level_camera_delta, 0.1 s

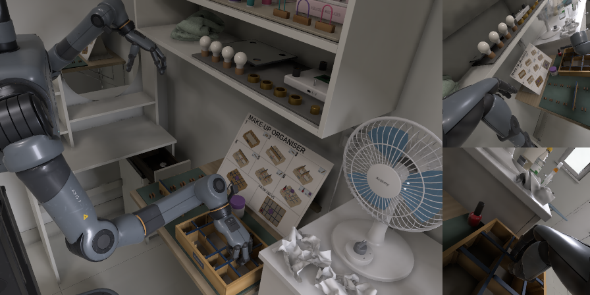R 97 820 704, 5 100 -6, 65 -8 -76, 10, tips 17 33 123, 25 60 124, 6 59 124, -13 42 57. L -245 456 1214, 0 100 0, -100 0 0, 96, tips 17 13 122, 29 -106 123, 6 -107 125, -18 -107 121. Base. Camera 1669, 3 54 84, 100 -6 0

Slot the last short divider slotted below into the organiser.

R497473503500497500514t500493500i501507500m500508500r500498506 L500500500 B500500500
